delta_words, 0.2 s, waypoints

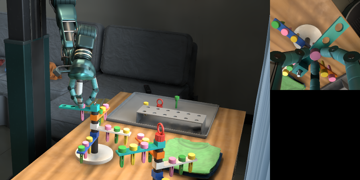R -167 495 1306, 0 100 0, 7 0 100, 24, tips 0 -20 152, 18 10 152, -17 10 152. Base. Camera 702, 1 32 95, 100 -5 0

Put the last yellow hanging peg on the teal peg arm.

R right 8 up 22 away 8 ccw 1 open 12t500494500i504503501m495502500 B500500500
